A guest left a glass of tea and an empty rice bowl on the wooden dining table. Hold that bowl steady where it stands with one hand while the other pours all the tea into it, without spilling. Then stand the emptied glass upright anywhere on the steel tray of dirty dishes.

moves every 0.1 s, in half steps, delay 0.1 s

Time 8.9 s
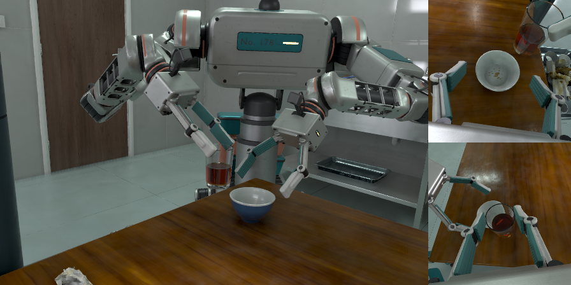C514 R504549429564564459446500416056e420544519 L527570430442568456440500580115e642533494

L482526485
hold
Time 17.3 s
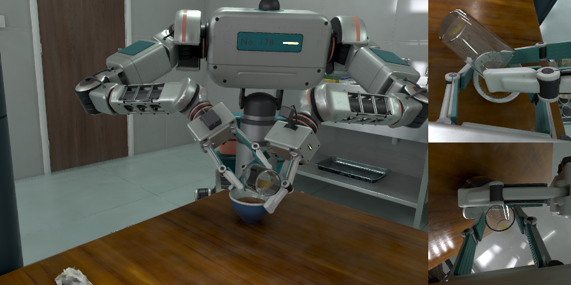C514 R522565428554550433581448527056e416538518 L524576427441568457440500580093e637536494

hold
hold
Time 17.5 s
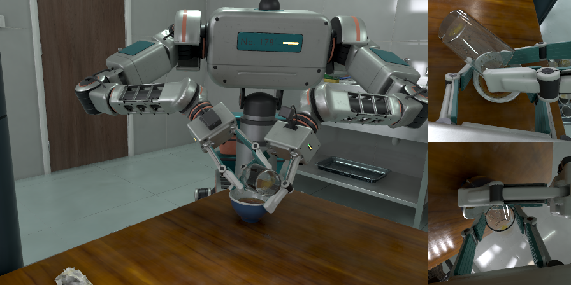C514 R522565428554550433581448527056e416538518 L524576427441568457440500580093e637536494

hold
hold
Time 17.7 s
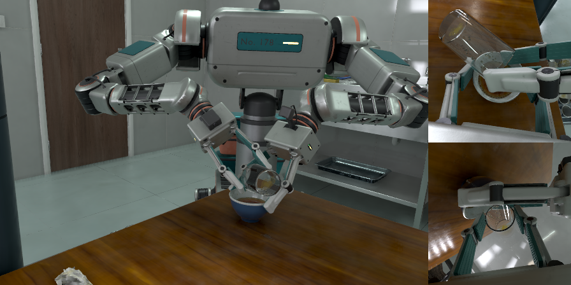C514 R522565428554550433581448527056e416538518 L524576427441568457440500580093e637536494

hold
hold
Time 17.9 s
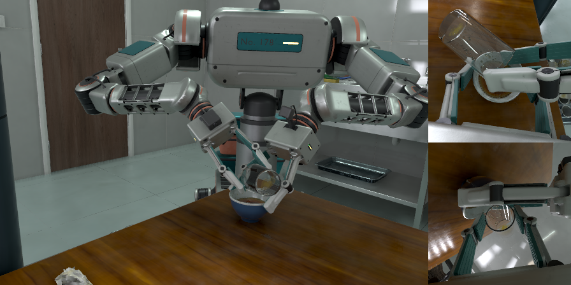C514 R522565428554550433581448527056e416538518 L524576427441568457440500580093e637536494

hold
hold
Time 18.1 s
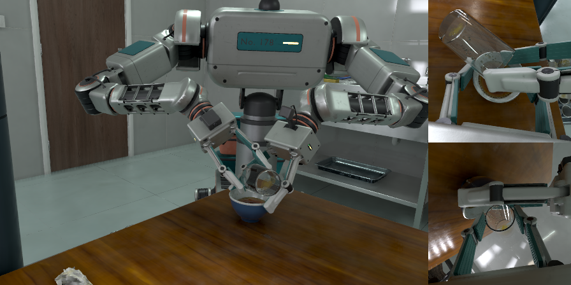C514 R522565428554550433581448527056e416538518 L524576427441568457440500580093e637536494

R501494497511496503500
R502488492522494505500
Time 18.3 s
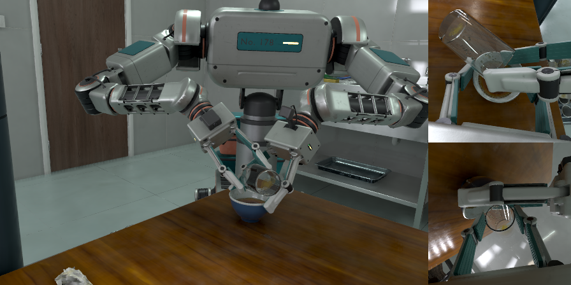C514 R522565428555551433581448527056e416538518 L524576427441568457440500580093e637536494

R503480486535496507500
R504476484543502509500
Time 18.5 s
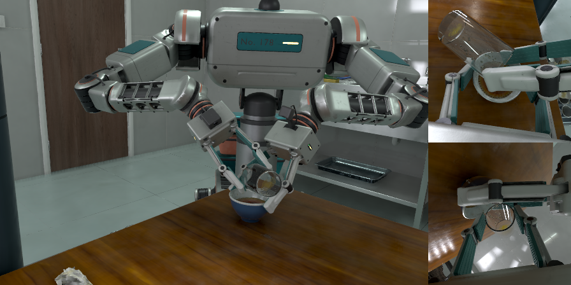C514 R523564428555554436581448526056e417535516 L524576427441568456440500580093e637536494

R502472485545510508500
R503472486545518508500
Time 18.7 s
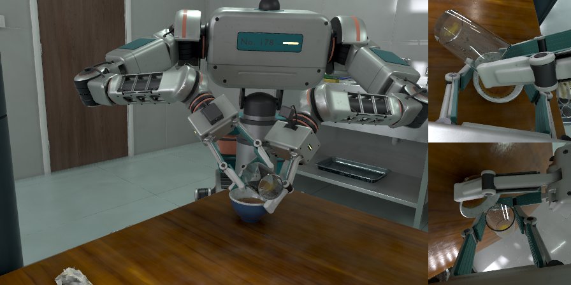C514 R523562426553564444583447518056e420527509 L524576427441568456440500580093e637536494

R502474487542526508500
R499476487540532504500 L500500500500500500516
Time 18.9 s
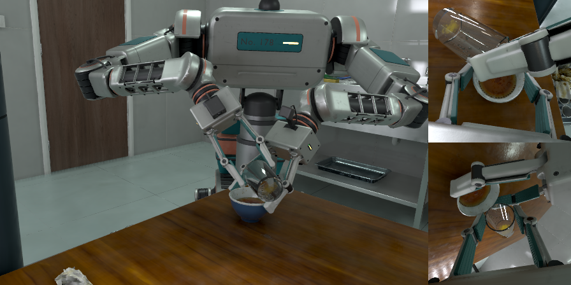C514 R523560425549572450585447507056e423523504 L524576427441568456440500580093e637536494

R496476486536536502500
R495478487535538500500
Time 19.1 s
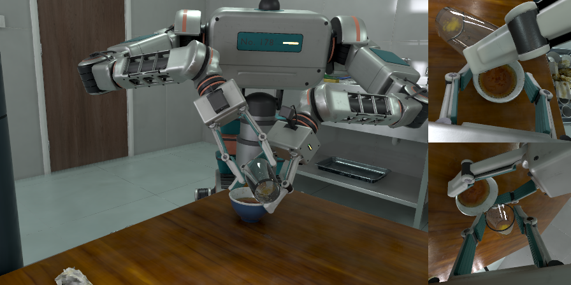C514 R523558424543578454585448493056e427520501 L524576427441568456440500580103e637536494

R494480490534538498500
R494482490531540498500 L503496501
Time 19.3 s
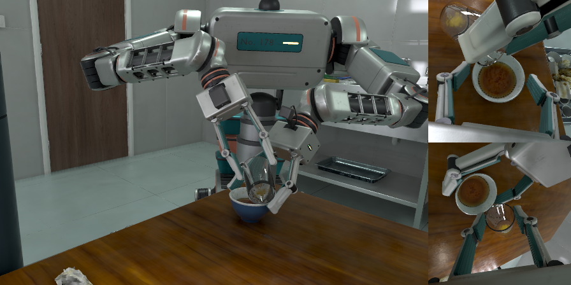C514 R523557423540581457584449483056e428518499 L524576427441568456440500580110e637536494

R493482488528540492500 L511484507
R496482486525542487500 L521470515
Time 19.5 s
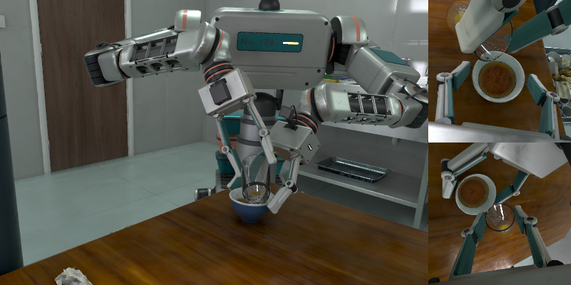C514 R522556422536584460581451469056e431515497 L524576427441568456440500580110e637536494

R501480483521542480500e522506489 L532454523
R506480483519542477500 L539444530
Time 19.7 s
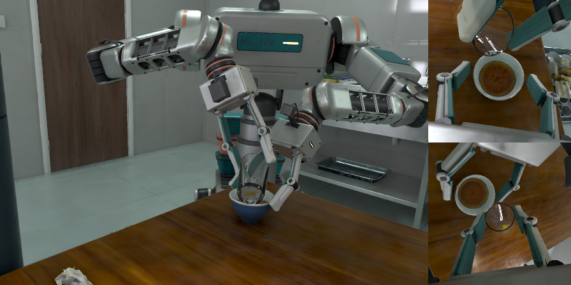C514 R522554421534586463576451457056e433514495 L525574428441568456440500580110e639535494

R505480481515542475500 L546434533
R503480482514540473500 L547428535500500500500
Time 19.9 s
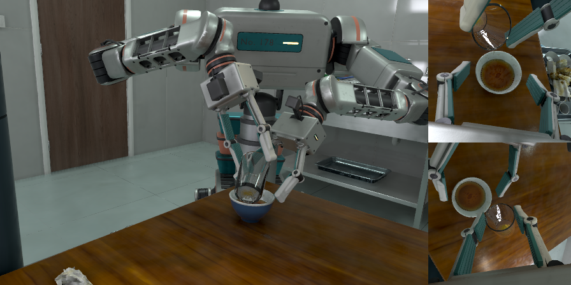C514 R522553420535586464565450443056e435516495 L529569431441568456440500580110e645532495

R500480484514540473500 L545426536
R496482486514542473500 L544426534500500500520
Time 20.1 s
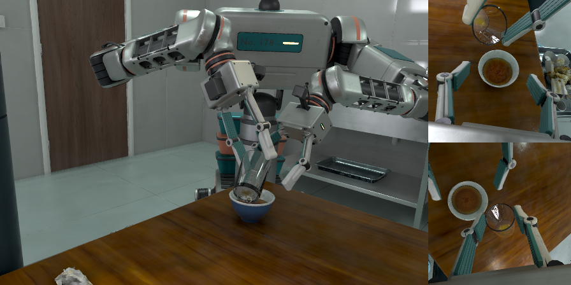C514 R522551418537585463557448436056e435516495 L532564433441568456440500580110e647531495

R494484490514542473500 L541426529
R490484492511542472500 L538430528502500499534
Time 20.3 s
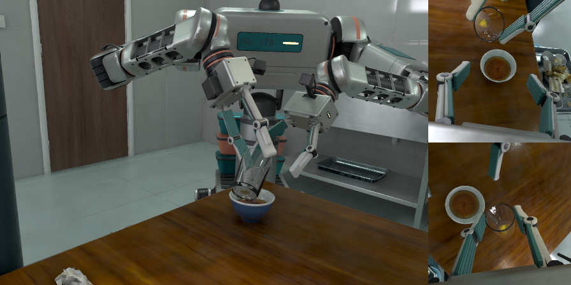C514 R522550417539584463545447428056e435518495 L535558436441568456440500580110e651528495

R485484495511542472500 L532438525
R480486498511542472500 L527450521
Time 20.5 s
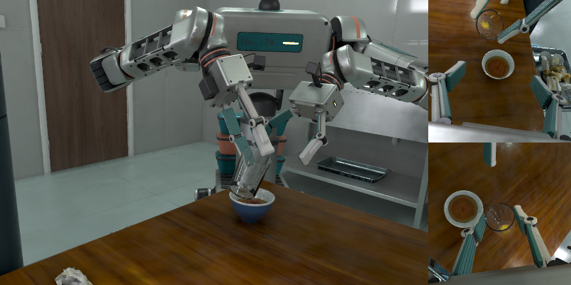C514 R521548416541582460529447420056e434520496 L539551439441568456440500580143e656523496

R472486500512542474500 L517466513
R468488505512542474500e478532525
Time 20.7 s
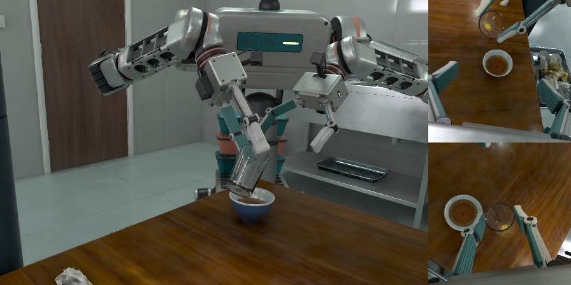C514 R520547416542581459519447417056e433521497 L541548440442568456440500580144e657522496

R464490510512542474500 L502492503
R460494515511544472500
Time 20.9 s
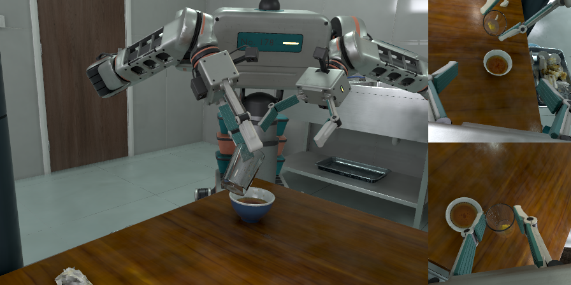C514 R517546417543579456502450413056e431525500 L542546441442568456440500580144e658521496

R452496522510544473500
R445498528510544473500
